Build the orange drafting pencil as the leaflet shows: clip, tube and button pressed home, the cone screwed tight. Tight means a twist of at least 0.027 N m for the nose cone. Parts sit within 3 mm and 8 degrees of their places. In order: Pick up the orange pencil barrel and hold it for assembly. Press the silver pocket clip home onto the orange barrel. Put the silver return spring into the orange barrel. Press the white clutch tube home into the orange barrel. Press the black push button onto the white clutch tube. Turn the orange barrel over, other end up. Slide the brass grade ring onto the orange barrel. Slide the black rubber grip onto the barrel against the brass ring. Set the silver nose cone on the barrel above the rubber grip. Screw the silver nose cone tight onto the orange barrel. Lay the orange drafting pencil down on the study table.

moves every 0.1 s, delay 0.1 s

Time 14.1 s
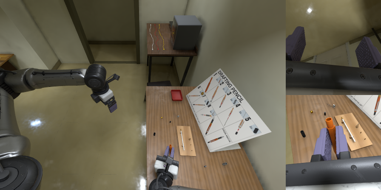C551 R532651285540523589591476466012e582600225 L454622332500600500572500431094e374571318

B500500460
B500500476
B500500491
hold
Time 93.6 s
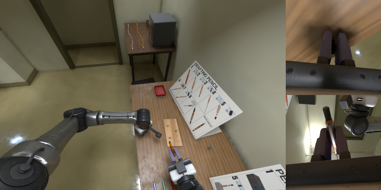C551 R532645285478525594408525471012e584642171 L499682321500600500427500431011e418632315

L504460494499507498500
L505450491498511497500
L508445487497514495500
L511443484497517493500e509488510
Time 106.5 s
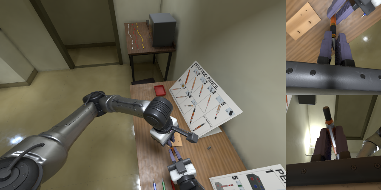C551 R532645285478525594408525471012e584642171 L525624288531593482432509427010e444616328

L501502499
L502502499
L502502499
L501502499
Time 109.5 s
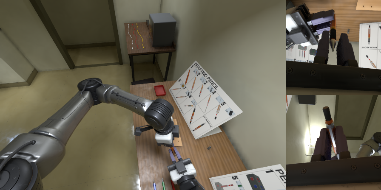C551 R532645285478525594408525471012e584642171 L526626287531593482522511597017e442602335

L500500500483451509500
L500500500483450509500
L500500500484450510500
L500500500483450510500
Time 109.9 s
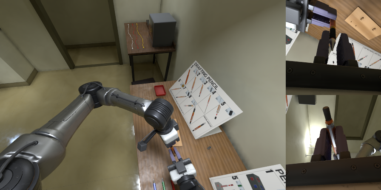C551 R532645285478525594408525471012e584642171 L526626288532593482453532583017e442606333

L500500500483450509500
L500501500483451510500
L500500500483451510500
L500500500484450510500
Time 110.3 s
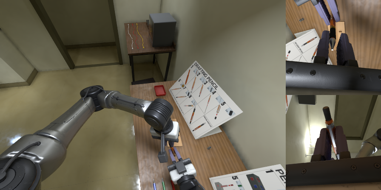C551 R532645285478525594408525471012e584642171 L526626288531593482408534517017e443610331

L500500500484450510500
L500500500483450509500e503514492
L500500500483450509500
L500500499483451510500
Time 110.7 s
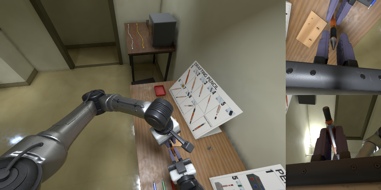C551 R532645285478525594408525471012e584642171 L526626288532593482421516441017e444616329

L500500500483450510500
L501500500484450510500
L500501500483450510500e501503498
L500501500483450509500
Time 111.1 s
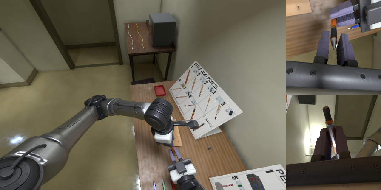C551 R532645285478525594408525471012e584642171 L526626288531593482484487402017e446621325

L500500501484451509500e500499500
L500500499483451510500e500497502
L500500500483450510500
L500500500484452509483e499499501
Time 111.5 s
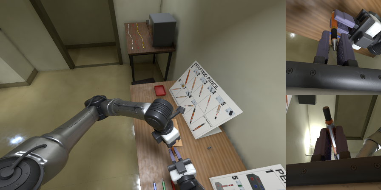C551 R532645285478525594408526471012e584642171 L526626287531593482557467425017e445621325

L500500499488465506500
L500500501493480504500
L500500500497491502500
L500500500
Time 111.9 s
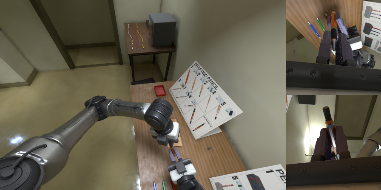C551 R532645285478526594408526471012e584642171 L526626288531593482589465472011e446621325

hold
L500500500500500500500
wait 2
L499500500507521496500
L499500500514542492500
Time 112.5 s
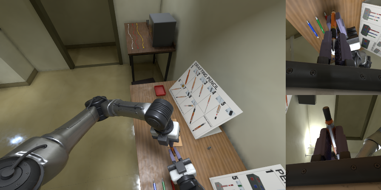C551 R532645285478525594408526471012e584642171 L526626287531593482590465474010e446621325

L499500501517549491500
L500500501517550491500
L500500500517551491500
L500500500517550490500
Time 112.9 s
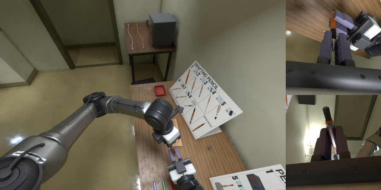C551 R532645285478526594408526471012e584642172 L526626288531593482546469417010e444616328

L499500500517549490500
L499500500517550491500
L499500500517550491500
L500500501517550491500
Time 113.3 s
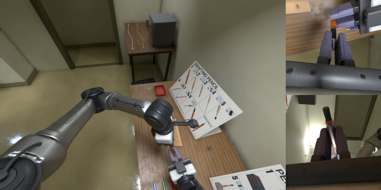C551 R532645285478526594408526471012e584642172 L526626287532593482470492405010e443611331

L500500501517550491500
L499500500517549491500
L499500500517549490500
L499500500517550490500
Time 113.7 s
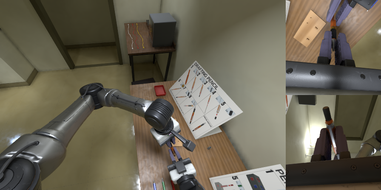C551 R532645285478526594408526471012e584642172 L526626287531593482414520453010e443607333

L500500501517550491500
L500500501517549491500
L500500500517549491500
L499500500517550491500
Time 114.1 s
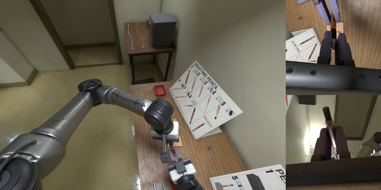C551 R532645285478526594408526471012e584642172 L526626288532593482412536531010e442602334

L499500500517550491500
L500500501517550490500
L500500501517550490500
L500500500516547491515
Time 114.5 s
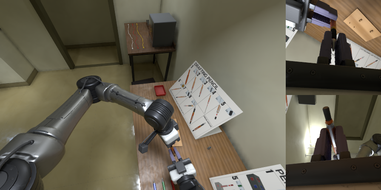C551 R532645285478526594408526471012e584642171 L526626287532593482466529590010e442599336

L499500500512535494507
L499500500507520496500
L500500501503509498500
hold
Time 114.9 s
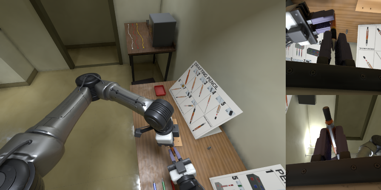C551 R532645285478525594408526471012e584642171 L526626287531593482519512597016e442596337

hold
hold
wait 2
L500500499493479504500
L500500499486458508500
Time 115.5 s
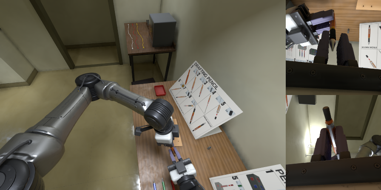C551 R532645285478525594408525471012e584642171 L526626288532593482522511597017e442596337

L500500500483451510500
L500500500483450510500
L500500500483450510500
L500500500483450510500
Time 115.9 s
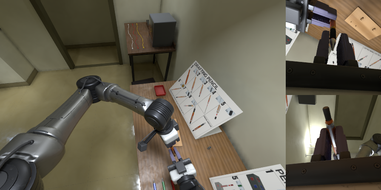C551 R532645285478525594408525471012e584642171 L526626288531593482453532582017e442599336

L500500500484450510500
L500500500484450509500
L500500500483450509500
L500500500483451510500
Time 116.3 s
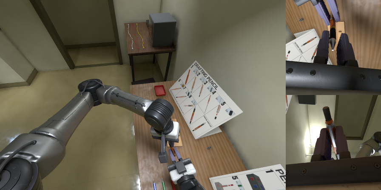C551 R532645285478525594408525471012e584642171 L526626288531593482410535527017e442603334

L500500500483451510500e501506498
L500501500483450509500
L500500500483450510500
L500500500483450510500
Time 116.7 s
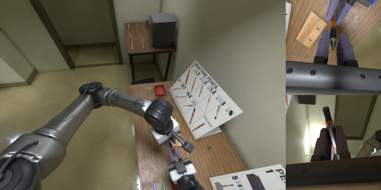C551 R532645285478525594408525471012e584642171 L526626288532593482421516441017e442607333

L500500500484450510500
L500500500484451510500
L500500500483451509500
L500500500483450509500
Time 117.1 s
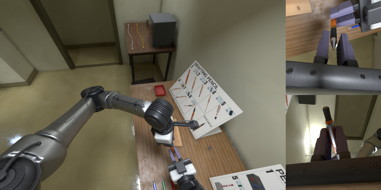C551 R532644285478525594408525471012e584642171 L526626288531593482484487402017e443611331

L500500500483450510500
L500500500483450510500
L501500500484450509500
L500500500485453509482
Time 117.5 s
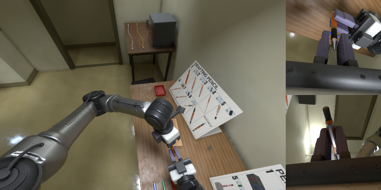C551 R532644285478525594408525471012e584642171 L526626288531593482557466425017e444616328

L500501499488466507500
L500501500493480504500
L500501500497490502500
hold
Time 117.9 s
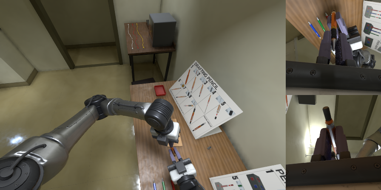C551 R532645285478526594408526471012e584642172 L526626287531593482589465471011e445620326

L500500500
hold
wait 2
L500500500507521496500
L500500500514543492500
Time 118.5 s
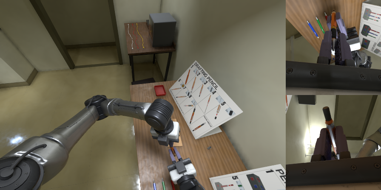C551 R532645285478526594408526471012e584642172 L526626287531593482590465474011e446620326

L500500501517549490500
L499500500517549490500
L499500500517550491500
L500500500517550491500
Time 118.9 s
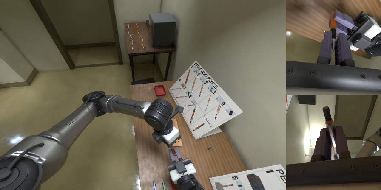C551 R532645285478525594408526471012e584642172 L526626287532593483545469417011e444615329

L500500500517550491500
L500500500517550491500
L500500500517550491500
L500500500517550490500
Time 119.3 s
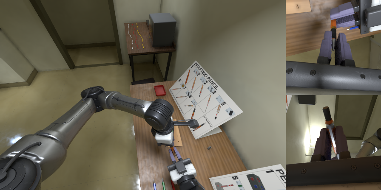C551 R532645285478525594408526471012e584642171 L526626287531593482470492405011e443610331

L499500500516550490500
L499500500517550491500
L500500500517549491500
L500500500517549491500
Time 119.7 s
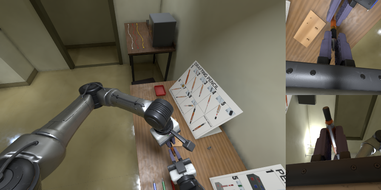C551 R532645285478526594408526471012e584642172 L526626287532593482418517445011e442606333

L500500500517550491500
L499500500517550491500
L499500500517550491500
L499500500517550491500
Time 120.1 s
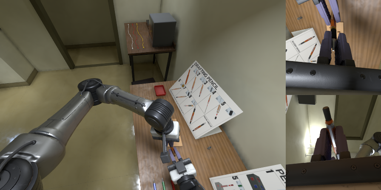C551 R532645285477525594408526471012e584642171 L526626287531593482412536531011e442602335

L500500500516550491500
L500500500517550490500
L500500500517550490500
L499500500516547491515
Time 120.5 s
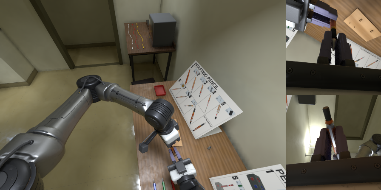C551 R532645285478525594408526471012e584642171 L526626287532593482466528590011e442598336

L499500500512535494507
L499500500507521497500
L500500500503509498500
hold
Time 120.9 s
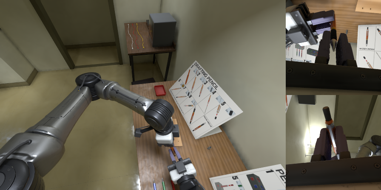C551 R532644285478525594408526471012e584642171 L526626287531593482520512597018e442595337

L500500500500500500500
hold
hold
hold
L500500500493479504500
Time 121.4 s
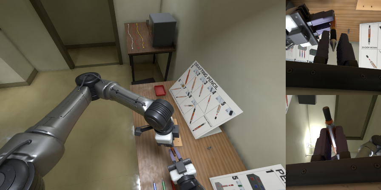C551 R532645285478525594408525471012e584642171 L526626287531593482522511597018e442595337

L500500500486458508500
L500500500483451509500
L500500500483450510500
L500500500483450510500
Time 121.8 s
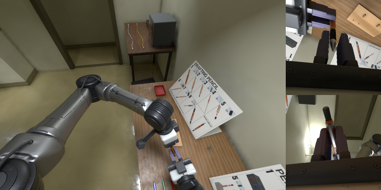C551 R532645285478525594408525471012e584642171 L526626288531593482462530588018e442598336

L500500500483450510500
L500500500484450509500
L500500500484450509500
L500500500483451510500
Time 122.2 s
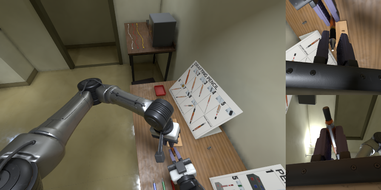C551 R532644285478525594408525471012e584642171 L526626288532593483410535527018e442602335

L500500500483451510500
L500500500483450510500
L500500500483450509500
L500501500484450509500
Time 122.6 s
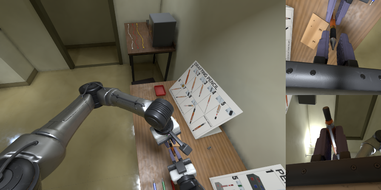C551 R532644285478525594408525471012e584642171 L526626288531593482416518449018e442606333

L500500500484450510500
L501500500483450510500
L501500500483451509500
L500500500483451509500
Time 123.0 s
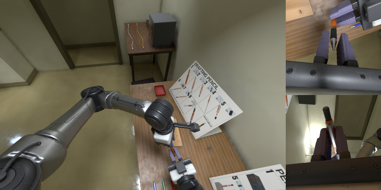C551 R532644285478525594408526471012e584642171 L526626288531593482475490404018e443610331

L499500500483451510500
L500500500483450510500
L500500500483450509500
L500500500484450509500
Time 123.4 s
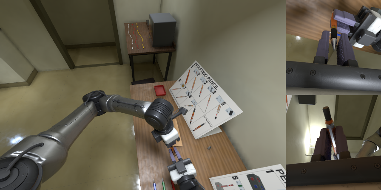C551 R532644285478525594408525471012e584642171 L526626288531593482549468419018e444615329

L500501500484453509482
L501501499488465507500
L500501499493479504500
L500500500497491502500
